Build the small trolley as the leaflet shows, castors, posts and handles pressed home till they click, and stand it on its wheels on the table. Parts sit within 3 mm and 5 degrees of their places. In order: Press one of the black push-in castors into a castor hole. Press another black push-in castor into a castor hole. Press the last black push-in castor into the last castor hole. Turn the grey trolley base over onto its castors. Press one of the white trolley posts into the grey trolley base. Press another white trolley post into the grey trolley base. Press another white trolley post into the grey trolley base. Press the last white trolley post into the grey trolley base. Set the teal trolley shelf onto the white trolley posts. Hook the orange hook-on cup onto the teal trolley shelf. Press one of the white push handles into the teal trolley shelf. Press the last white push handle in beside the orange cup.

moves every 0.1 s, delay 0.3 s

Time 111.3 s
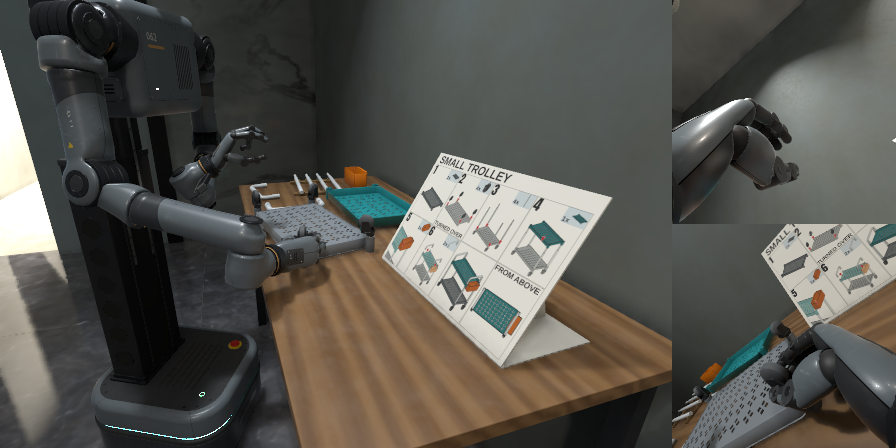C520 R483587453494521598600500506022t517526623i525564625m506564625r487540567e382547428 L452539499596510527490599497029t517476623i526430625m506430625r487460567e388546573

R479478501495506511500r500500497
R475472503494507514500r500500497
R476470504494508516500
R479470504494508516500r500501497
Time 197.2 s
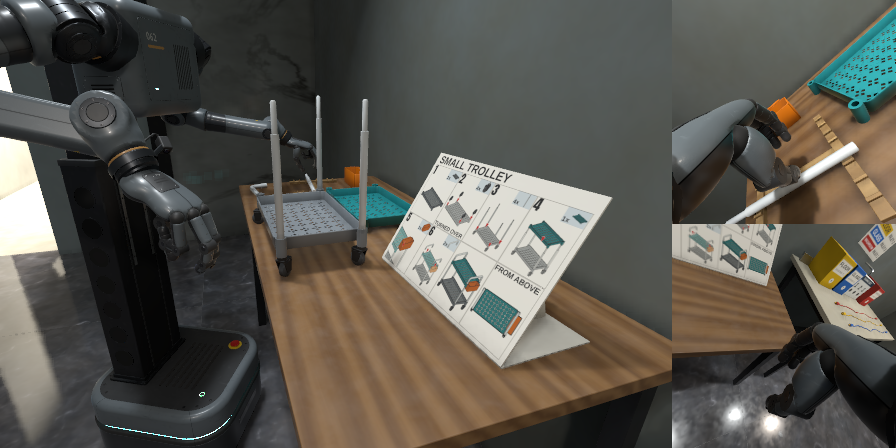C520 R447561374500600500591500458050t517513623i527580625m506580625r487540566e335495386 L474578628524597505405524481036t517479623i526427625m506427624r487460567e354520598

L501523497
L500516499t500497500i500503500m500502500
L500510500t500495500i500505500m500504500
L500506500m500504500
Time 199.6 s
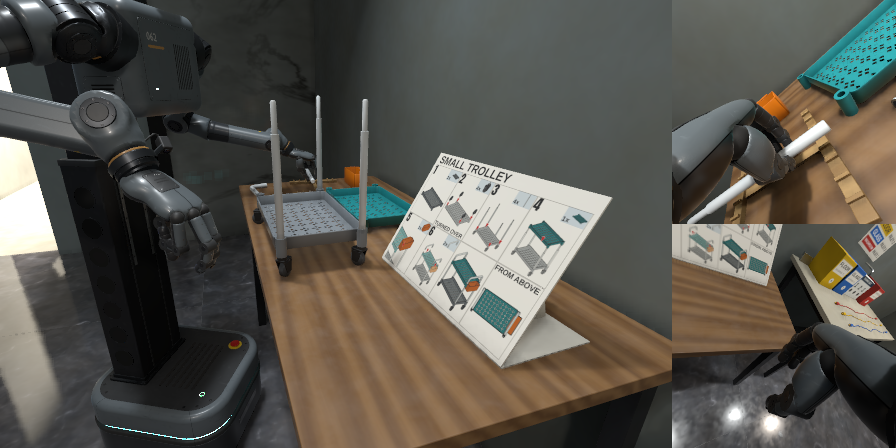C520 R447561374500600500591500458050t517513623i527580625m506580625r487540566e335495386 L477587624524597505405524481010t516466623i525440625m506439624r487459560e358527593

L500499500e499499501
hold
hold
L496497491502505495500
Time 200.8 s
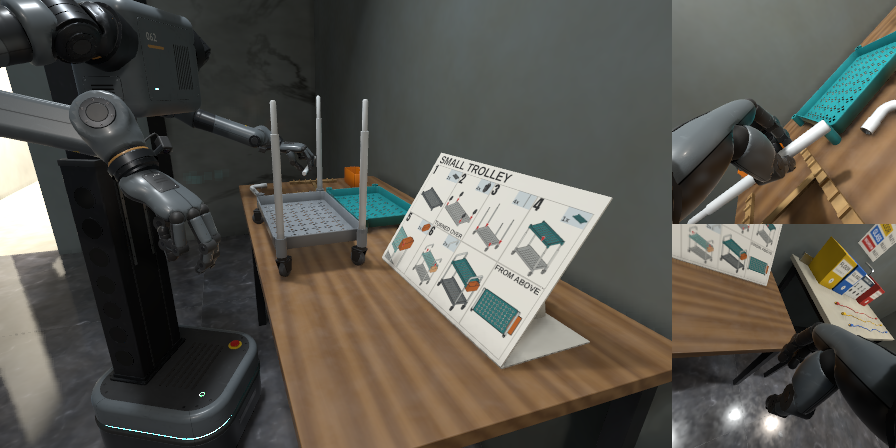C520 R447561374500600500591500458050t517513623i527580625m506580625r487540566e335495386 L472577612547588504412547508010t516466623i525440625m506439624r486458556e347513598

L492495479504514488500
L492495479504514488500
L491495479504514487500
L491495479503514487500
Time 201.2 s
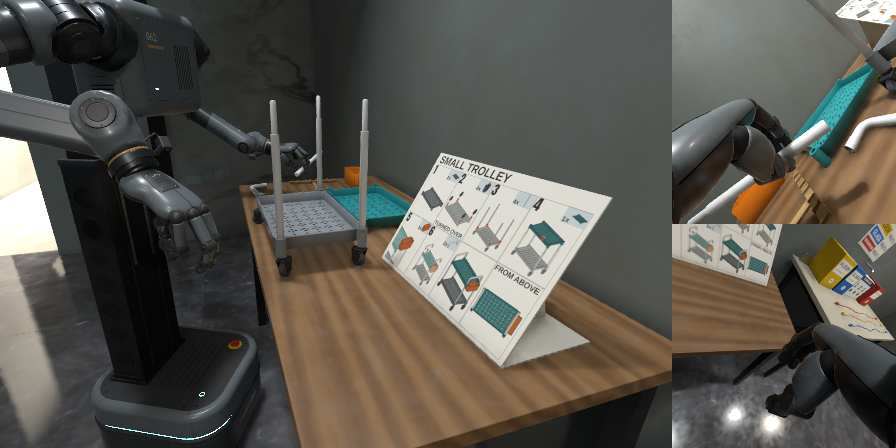C520 R447561374500600500591500458050t517513623i527580625m506580625r487540566e335495386 L469575603563578498426561528010t516466623i525440625m506439624r486458556e347503605

L492495479503515488500
L493495480504514488500
L493495480504514488500
L493495480504514488500
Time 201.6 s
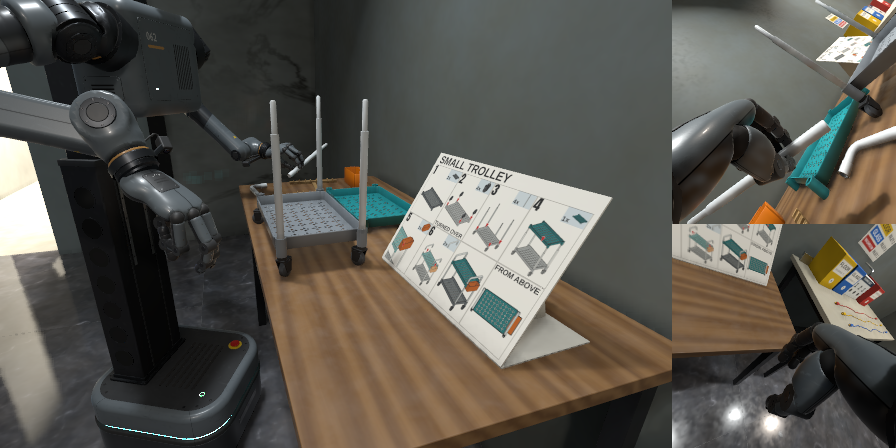C520 R447561374500600500591500458050t517513623i527580625m506580625r487540566e335495386 L465572594575565488446571546010t516466623i525440625m506439624r486458556e350499610

L492496480504514488500t506467485m500516492r500499500
L492495480504514487500
L493495480504514488500
L493495480504514488500
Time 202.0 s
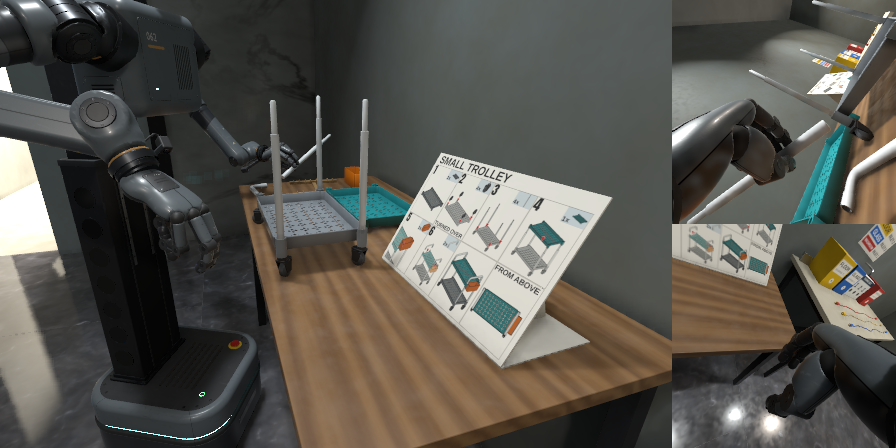C520 R447561374500600500591500458050t517513623i527580625m506580625r487540566e335495386 L462569584582551476471575560010t516466623i525440625m506439624r486458556e355499613

L493495480504514488500
L494495480504514488500
L493495480504514488500
L493495480504514488500
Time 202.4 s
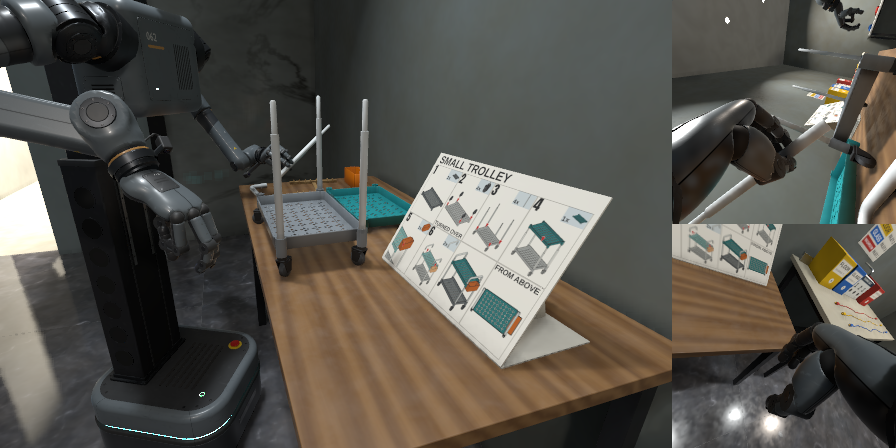C520 R447561374500600500591500458050t517513623i527580625m506580625r487540566e335495386 L459566575584537462498573568010t517467623i525440625m506440624r486457556e359500615

L494495480504514488500
L494495480504514487500
L494495480504514487500e516502505
L494495480504514488500
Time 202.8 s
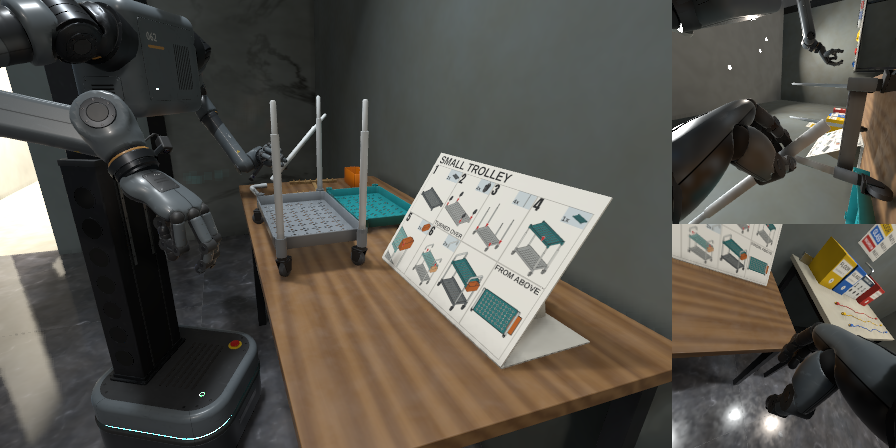C520 R447561374500600500591500458050t517513623i527580625m506580625r487540566e335495386 L456564566581525447525567570010t517467623i525440625m506440624r486457556e364502616

L494494480504514488500
L494494481504514488500
L494494480504514488500
L494495480505514488500
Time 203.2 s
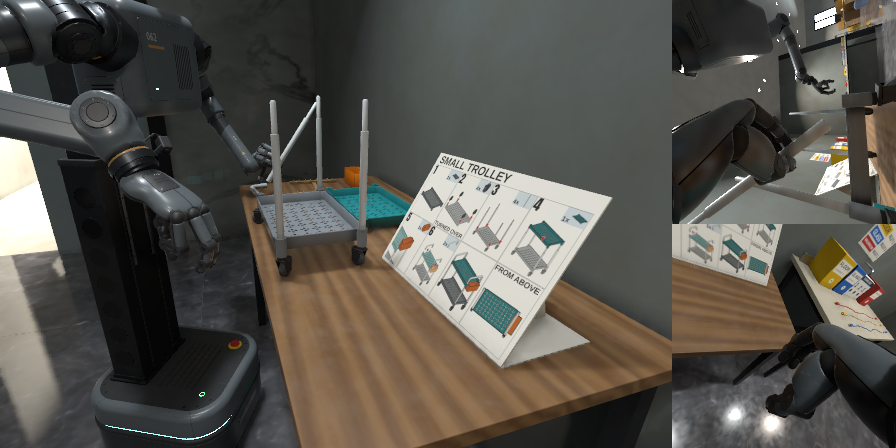C520 R447561374500600500591500458050t517513623i527580625m506580625r487540566e335495386 L453561557572514432551555566010t517467623i525440625m506440624r486457556e371504618

L494494480505514488500
L495494480504514488500
L495494479504514488500
L495494479504514488500
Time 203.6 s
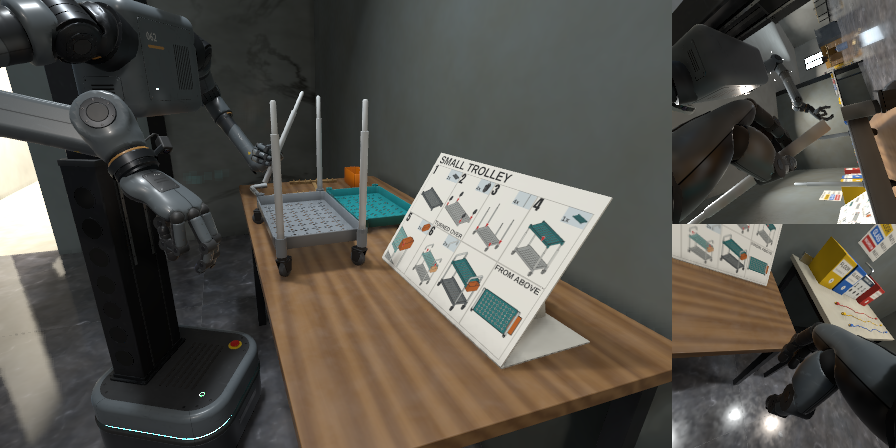C520 R447561374500600500591500458050t517513623i527580625m506580625r487540566e335495386 L450559547559507419573539557010t517467623i525440625m506440624r486457556e377505619

L494494480504514488500
L494494480504514487500
L495493480505513487500
L496493480505513488500
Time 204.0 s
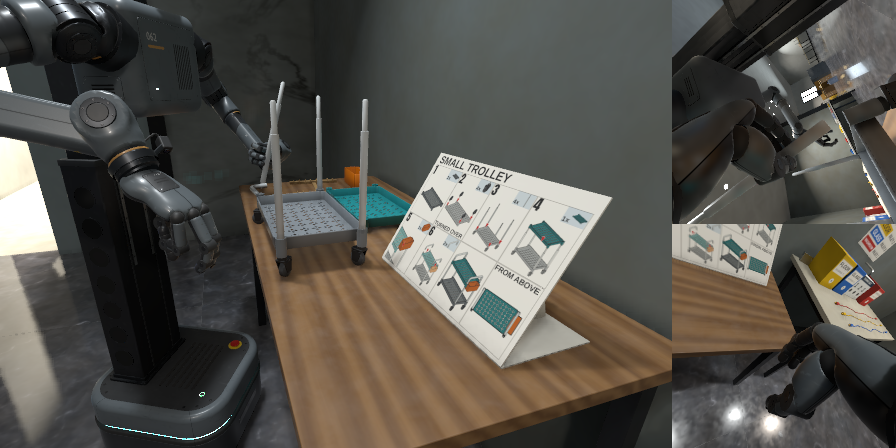C520 R447561374500600500591500458050t517513623i527580625m506580625r487540566e335495386 L447556538542503409589521542010t517467623i525440625m506440624r486457556e383506620

L495496480504513489500
L496506486503509493500
L498516494502505496500
L499513499
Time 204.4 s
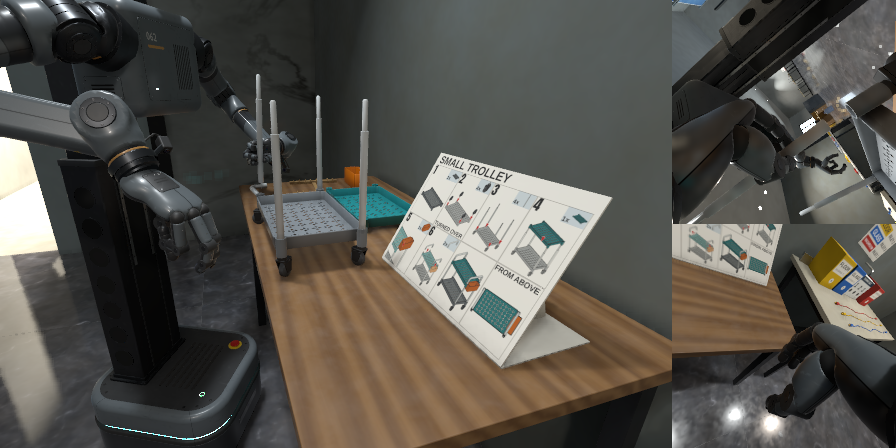C520 R447561374500600500591500458050t517513623i527580625m506580625r487540566e335495386 L444553529524504403597500524010t517467623i525440625m506440624r486457556e391506620

hold
hold
hold
L500506504494500501500
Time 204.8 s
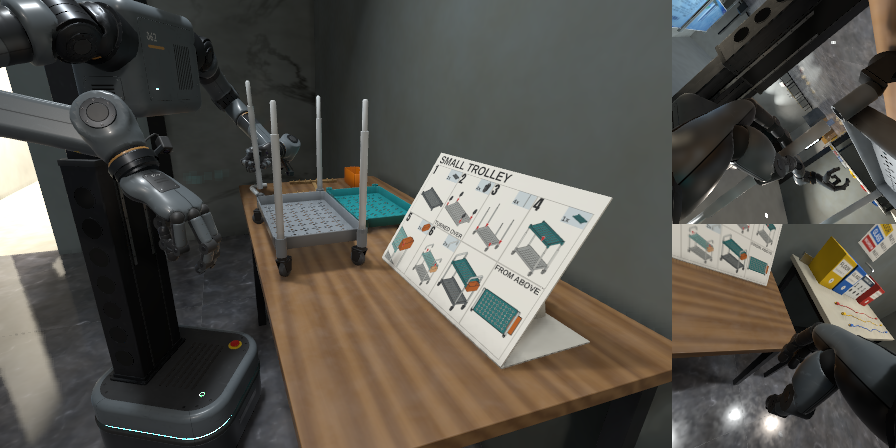C520 R447561374500600500591500458050t517513623i527580625m506580625r487540566e335495386 L443558526517505402598495517010t517467623i525440625m506440624r486457556e395509619

L500511508489500502500
L500508506491499502500
L500503502
hold
hold
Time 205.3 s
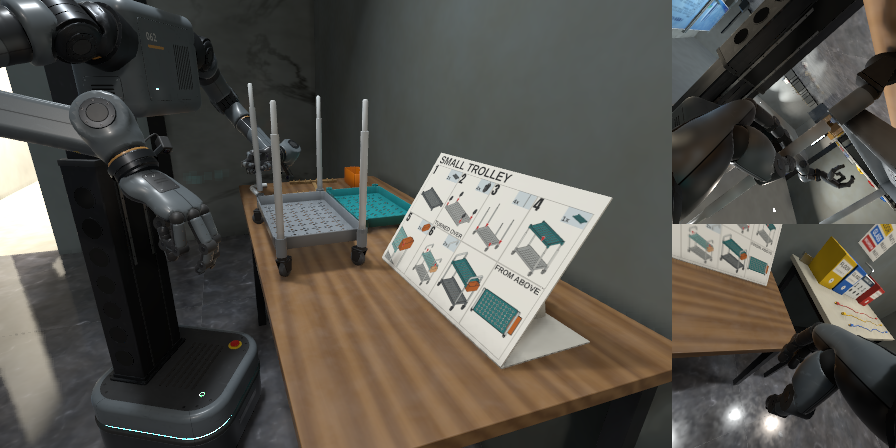C520 R447561374500600500591500458050t517513623i527580625m506580625r487540566e335495386 L443560528517497402598497517010t517467623i525440625m506440624r486457556e394513617

hold
L500501500501500500500
L500502500502500500500
L500504500
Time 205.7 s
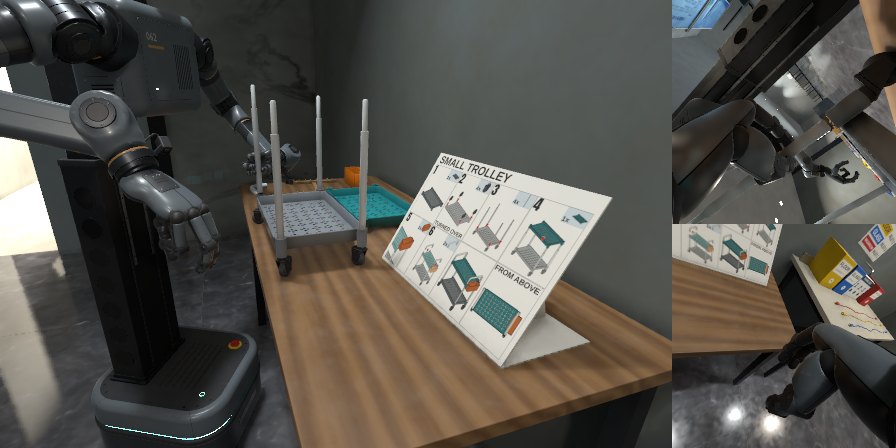C520 R447561374500600500591500458050t517513623i527580625m506580625r487540566e335495386 L443560528518494402598499518010t517467623i525440625m506440624r486457556e394514616

L500505500
L500506500
L500505500
L499503500
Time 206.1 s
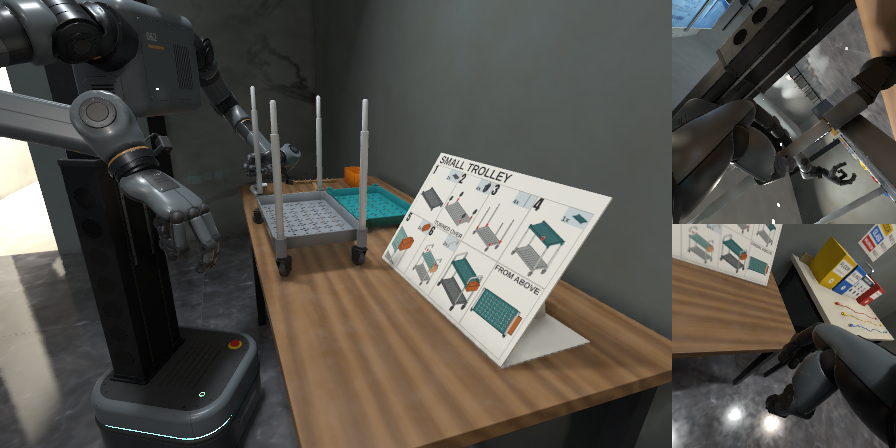C520 R447561374500600500591500458050t517513623i527580625m506580625r487540566e335495386 L443562528518496402598498518010t517467623i525440625m506440624r486457556e394514616

hold
hold
L500500500
L500501500
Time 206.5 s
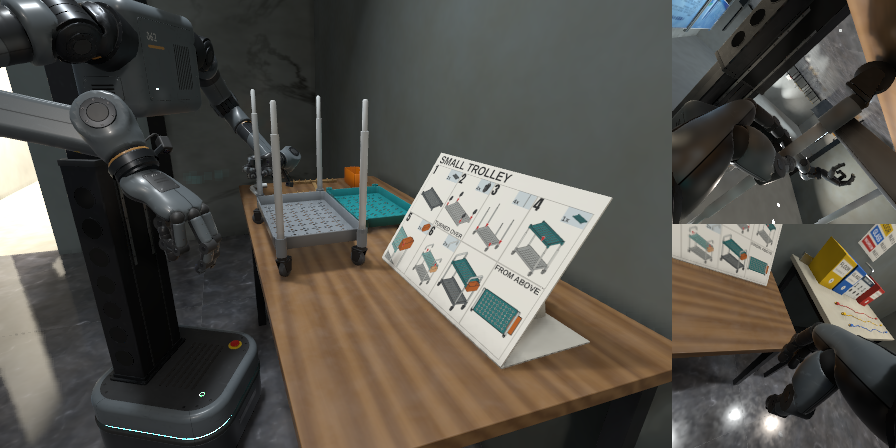C520 R447561374500600500591500458050t517513623i527580625m506580625r487540566e335495386 L443564528518496402598498518010t517467623i525440625m506440624r486457556e394515615

L500505500
L500508500
L500510500
L500510500
L500509500i498520491
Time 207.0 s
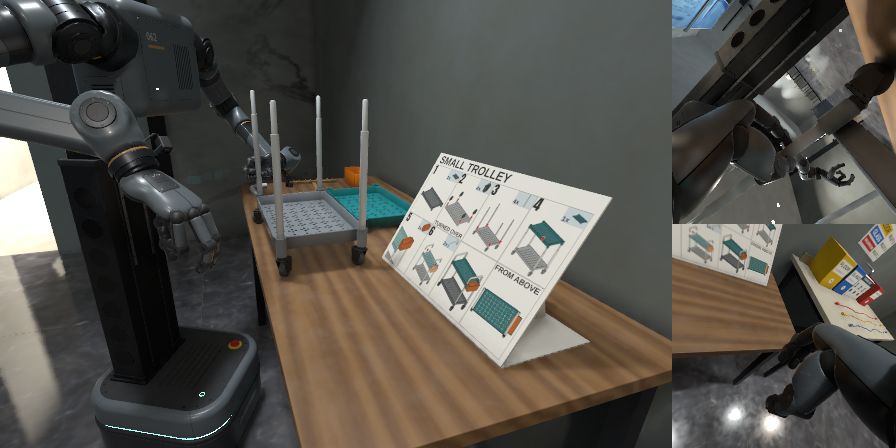C520 R447561374500600500591500458050t517513623i527580625m506580625r487540566e335495386 L443564528518496402598498518010t517467623i525440625m506440624r486457556e394516615

L500507500
L500508500
L500510500
L500511501
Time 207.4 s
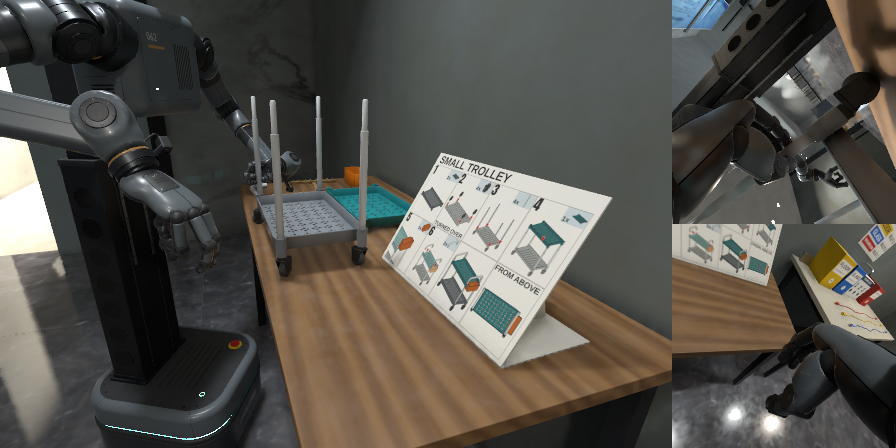C520 R447561374500600500591500458050t517513623i527580625m506580625r487540566e335495386 L443568528518495402598498518010t517467623i525440625m506440624r486457556e395518613

L500512501t506466484i498519492
L500511501
hold
hold
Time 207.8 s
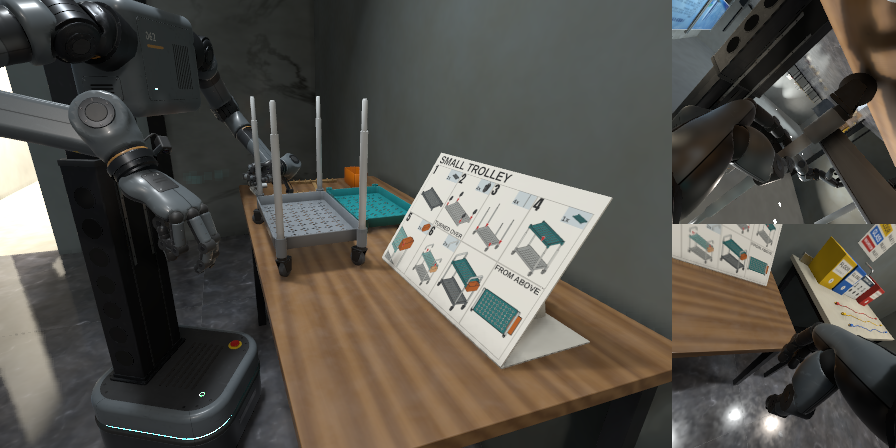C520 R446561374500600500591500458050t517513623i527580625m506580625r487540566e335495386 L443569528518494402598498518010t514467623i525440625m506440624r486457556e396519613

L499510501
L499511501
hold
hold
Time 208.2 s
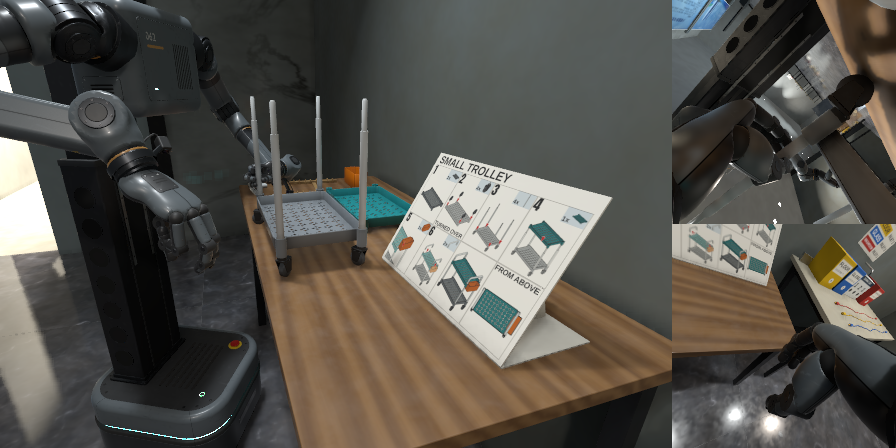C520 R446561374500600500591500458050t517513623i527580625m506580625r487540566e335495386 L443570528518494402598499518010t511466622i525440625m506439624r486457556e396520612

hold
L499510502
L499511502
hold
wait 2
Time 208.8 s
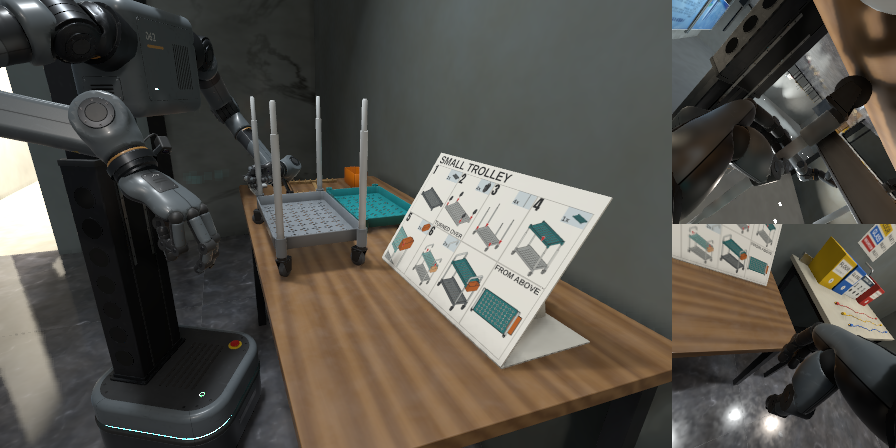C520 R446561374500600500591500458050t517513623i527580625m506580625r487540566e335495386 L443571528518494402598499518010t509466622i525440625m506439624r486457556e396520612

L499507502
L499504502
L499501502
L500499502
L500496501
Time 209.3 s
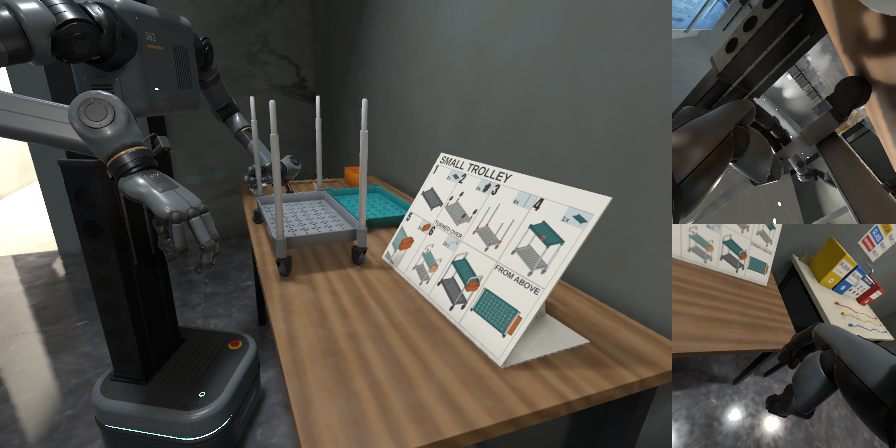C520 R446561374500600500591500458050t517513623i527580625m506580625r487540566e335495386 L443571528518495402598499518010t509466622i525440625m506439624r486457556e396520612

L499495501
L500495500
L500498500
Lt509467484m500515492
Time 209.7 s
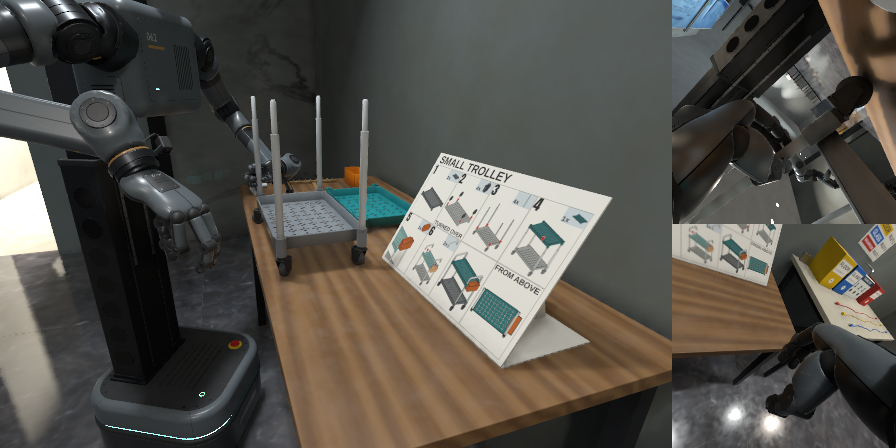C520 R447561374500600500591500458050t517513623i527580625m506580625r487540566e335495386 L443570528518496402598499518010t511466622i525440625m506439624r486457556e395519613

hold
hold
L500503500
L499506500t507475490i499515494m500512494
Lt502491498i500505499m500504499
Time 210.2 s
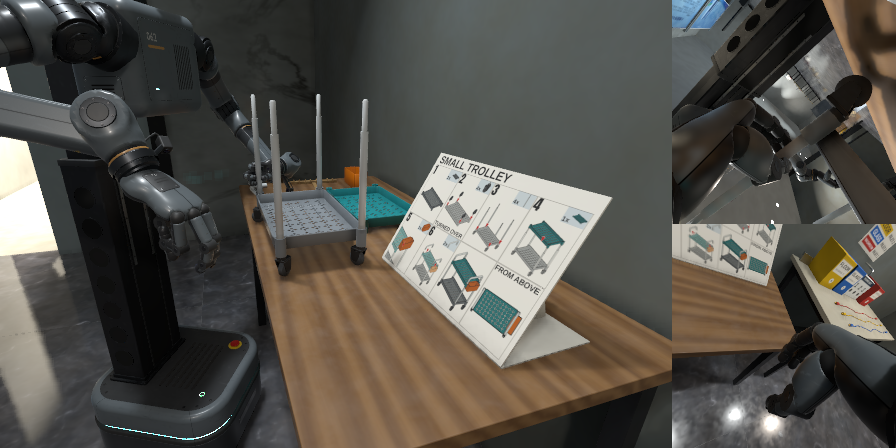C520 R447561374500600500591500458050t517513623i527580625m506580625r487540566e335495386 L443569528518496402598498518010t510466622i525440625m506439624r486457556e395518613

Lt500501500i500499500m500499500
Li500499500m500499500
L501501499t501501500i500498500m500498500
Lt501501500i500498500m500498500
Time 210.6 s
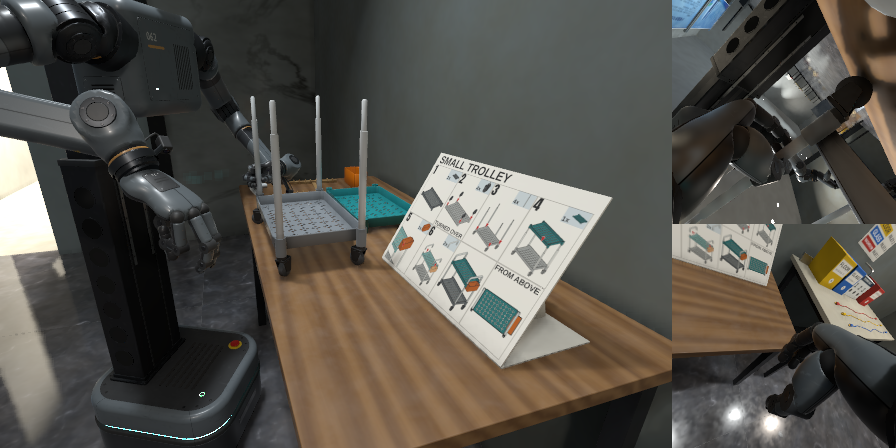C520 R447561374500600500591500458050t517513623i527580625m506580625r487540566e335495386 L443570528518496402598499518012t509467622i525439625m506439624r486457556e395519613

Lt502506500i501494500m500494500r500501502
Lt504508501i501493500m500493500r500501505
Lt505506501m500495500r500501505
Lt504503501r500501505
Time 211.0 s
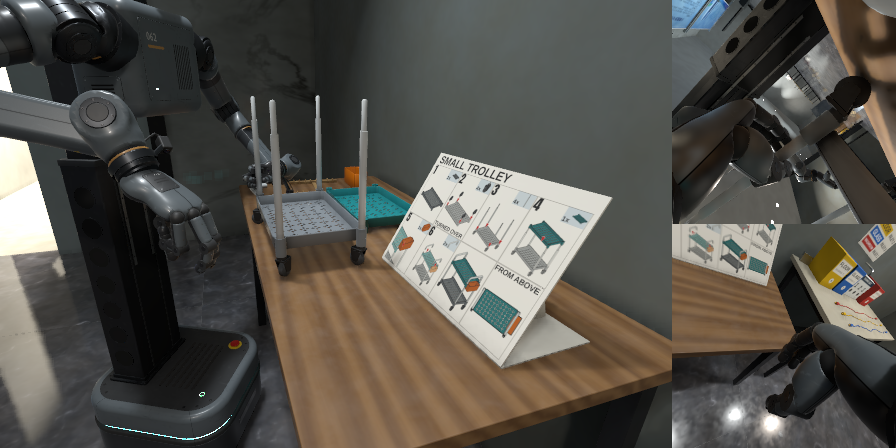C520 R447561374500600500591500458050t517513623i527580625m506580625r487540566e335495386 L443571528518496402598498518016t510469622i525437625m506436624r486457556e395519613

Lr500501505
Lt502501500r500501504
R501498500 L499500503t501502500i500498499m500498500r500501503
R503488501501493497500 L497500514
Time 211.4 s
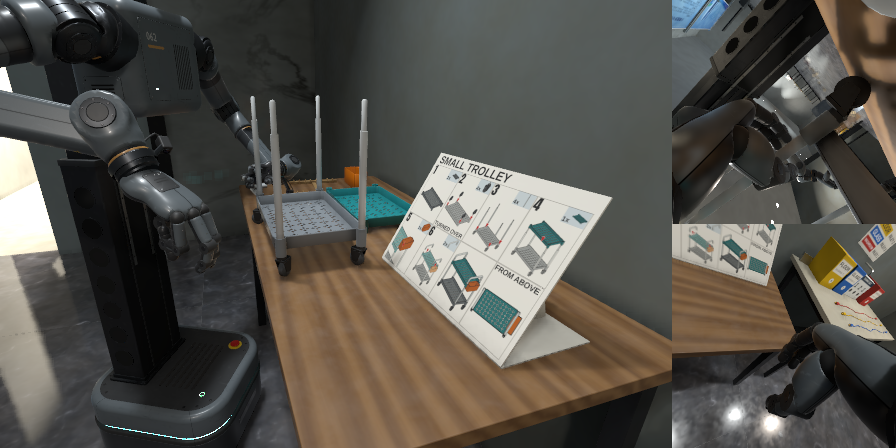C520 R447561374500600500591500458050t517513623i527580625m506580625r487540566e335495386 L443571528518496402598498518029t515476623i526430625m506430624r487459563e396519613

R506477501501486495500 L496500527t500502500i500498500m500498500
R506471501501483494500 L497499534500500501500t500502500i500498500m500498500
R507470502502483494500e497478497 L502497534500498502500t500499500i500499500m500499500
R507472502502483494500e498491500 L519489526499493506500t500499500i500501500m500501500
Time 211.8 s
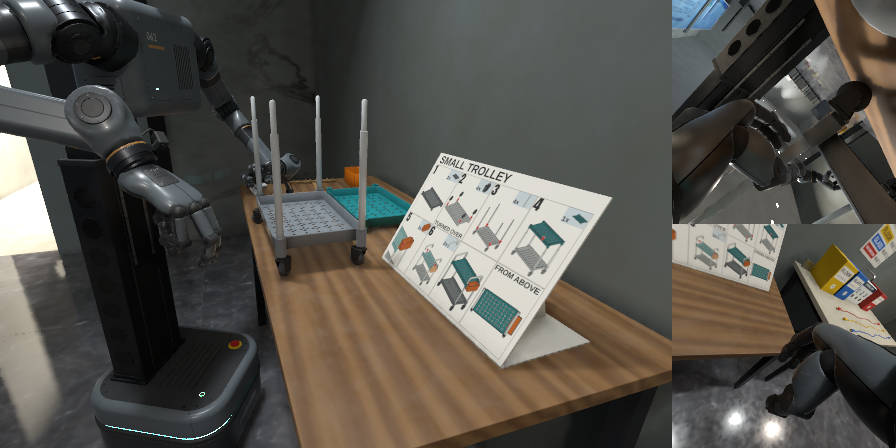C520 R448558374503600501593498465050t517513623i527580625m506580625r487540566e335494385 L442571532518496402598498518033t516478623i526429624m506428624r487460566e395518614

R508472502502483494500e498504502 L536482517499489510500t500498500i500502500m500502500
R507471503502483494500e498514504 L545478513499488511500t501496500i500501500
R506471506502483494500e501512502 L546478512499487511500t501488498i500505499m500505499r500500498
R505471510502483494500e502507500 L546478513499486511500t500498500i500501500m500501500r500500501
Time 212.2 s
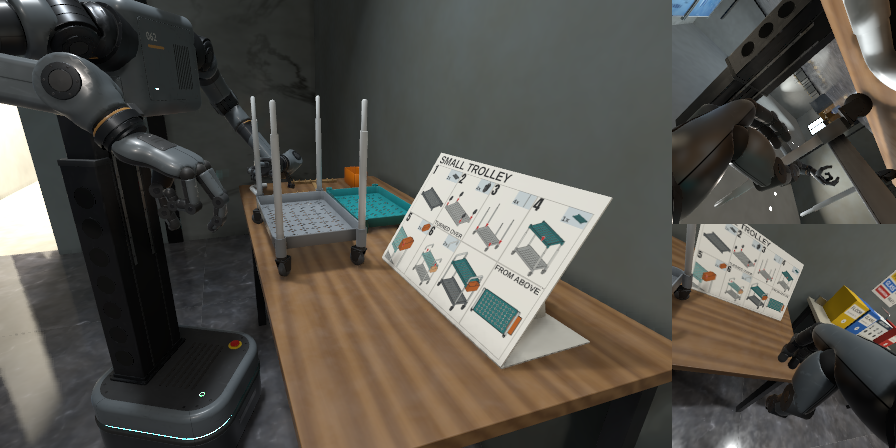C520 R451547375510599504599490486050t517513623i527580625m506580625r487540566e333485384 L445569544523497403597503523034t516478623i526427624m506427624r487460566e394513617

R503472513501483494500 L545478513498486512500t500503500r500500501
R502472516501483494500 L545478514498486512500
R502471519502483495500 L546479514498486512500
R501472521502483495500 L545480513497486512500
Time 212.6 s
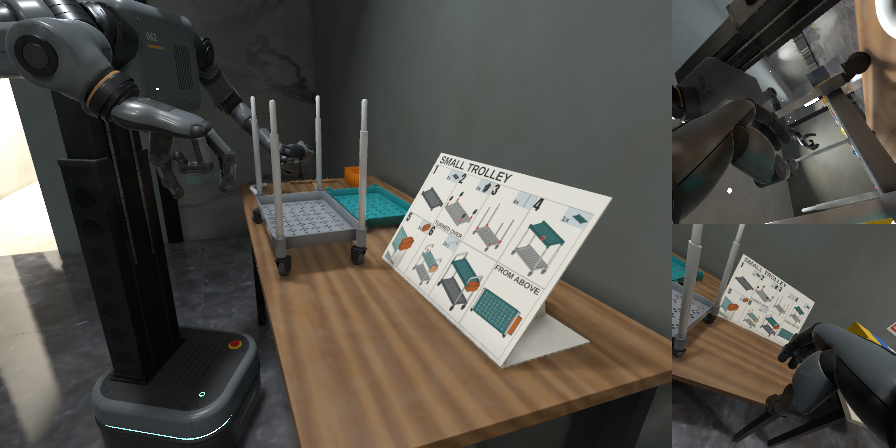C520 R454532379519598510597480514050t517513623i527580625m506580625r487540566e333490385 L468558551543501410588521543024t517471623i526431624m506431624r487460566e397512617

R501472524502482494500 L544481513496486512500
R500472527502483494500 L542482514496486512500
R499471530502483495500 L541484514496486513500
R498472531502483495500e511504495 L540485514495486513500
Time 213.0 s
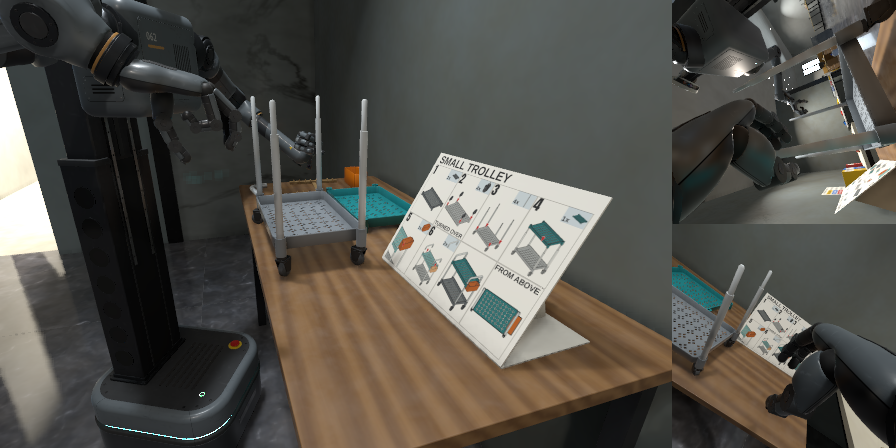C520 R454520388524596517588471538050t517513623i527580625m506580625r487540566e335493385 L488548557560507420572539557029t517476623i526430624m506430624r487460567e401512617

R498472531502483495500e513502494 L539487514495486513500
R498472532502483494500e516501493 L537489514495487513500
R499474530502484495500 L536490513494487513500
R499484518502490497500 L535492512494487513500
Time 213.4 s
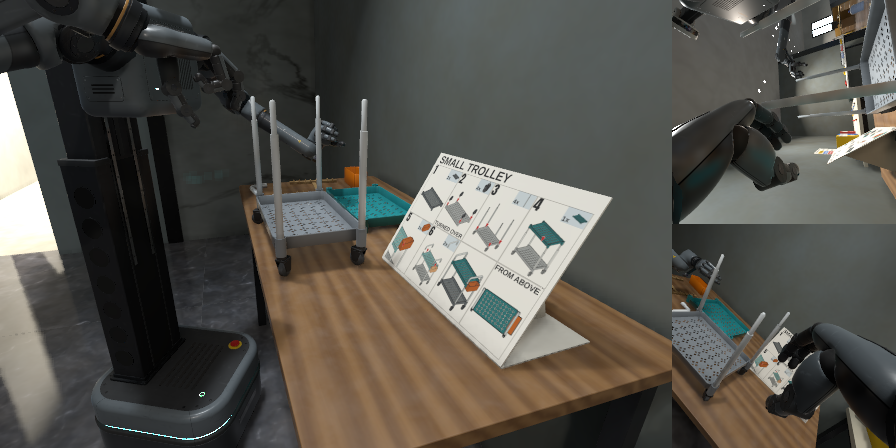C520 R454507401527593525573463558050t517513623i527580625m506580625r487540566e340496383 L506541564572515432551555566029t517476623i526430624m506430624r487460567e405512616

L533493512494488513500
L531496512494488513500e509498499
L530497511494488513500
L529499511494488513500
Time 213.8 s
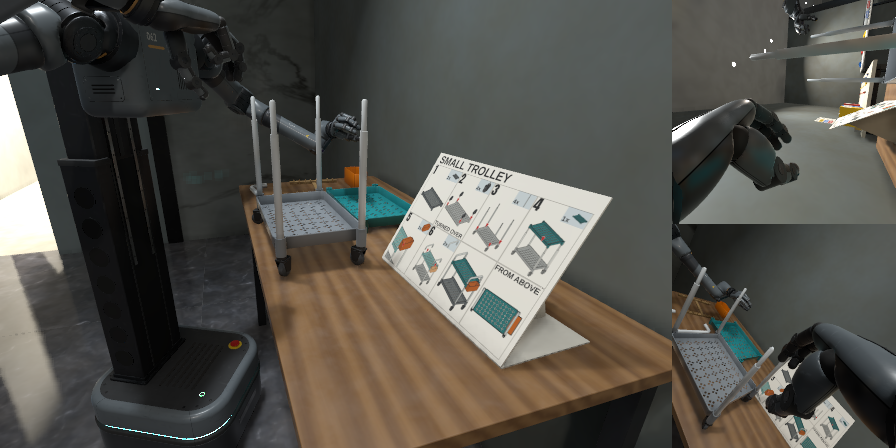C520 R453498411527591532558458570050t517513623i527580625m506580625r487540566e345497381 L522537570579525444526569567030t517476623i526430624m506430624r487460567e409512615

L527501511494488514500
L526503510493489514500
L525504508493489514500
L524506507494489514500
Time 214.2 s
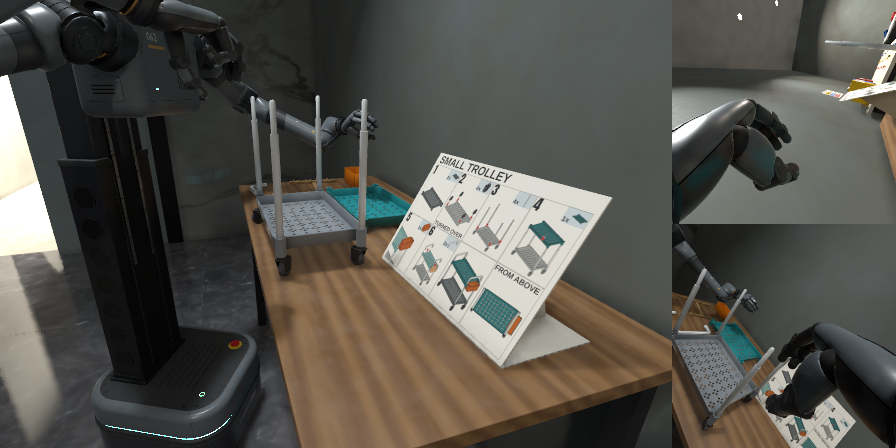C520 R453498411527591532558458569050t517513623i527580625m506580625r487540566e346497381 L535536576582536455500578562030t517476623i526430624m506430624r487460567e413512614

L522507506494489514500
L520509506493489514500
L519510505493489514500
L518512504494490514500
